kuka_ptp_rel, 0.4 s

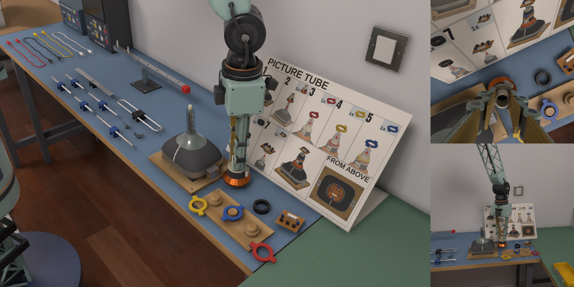R joints -27 46 107 0 27 -9, 703 342 87, 1 0 -100, 60 -80 0, 28. Torso joints 156. Base. Camera 1012 -377 710, -37 71 -60, 88 47 1

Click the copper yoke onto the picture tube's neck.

PTP_REL {A1 -0.73, A2 -5.16, A3 1.32, A4 -0.16, A5 4.08, A6 28.56}
GRIP(17.8)
